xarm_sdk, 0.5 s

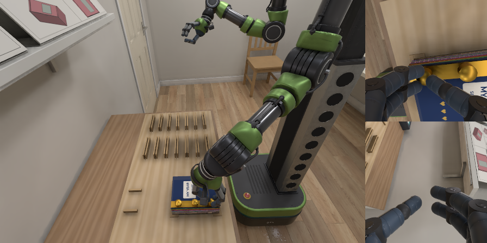R 501 -194 1215, 70 68 -21, 15 15 98, 11, tips 0 -14 145, 12 14 147, -12 14 147. L 455 488 881, -12 4 -99, 95 -27 -13, 3, tips 0 8 142, 12 -11 146, -12 -12 147. Base. Camera 505 800 1452, 4 -79 -62, -100 0 -7
right.set_servo_cartesian([500.6, -194.2, 1215.0, 102.2, -0.1, 134.2])
right.set_gripper_position(73)
right.move_thumb(0.0, -14.1, 145.0)
right.move_index(11.5, 14.1, 147.1)
right.move_middle(-11.5, 13.5, 146.7)
left.set_servo_cartesian([455.2, 488.1, 880.5, -172.5, -0.4, 74.3])
left.set_gripper_position(17)
left.move_thumb(0.0, 8.4, 142.2)
left.move_index(11.5, -10.7, 145.9)
left.move_middle(-11.5, -11.9, 146.6)
base.move(0.0, 0.0, 0.0)

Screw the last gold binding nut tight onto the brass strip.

right.set_servo_cartesian([500.6, -193.7, 1215.1, 102.2, -0.1, 134.2])
right.move_thumb(0.0, -14.2, 145.0)
right.move_index(11.5, 13.9, 147.1)
right.move_middle(-11.5, 13.0, 147.0)
left.set_servo_cartesian([451.6, 485.3, 877.0, -172.7, 0.0, 8.4])
left.set_gripper_position(0)
left.move_thumb(0.0, -1.6, 138.3)
left.move_index(11.5, -0.6, 141.9)
left.move_middle(-11.5, 1.2, 141.6)
base.move(-0.2, -0.1, 0.0)
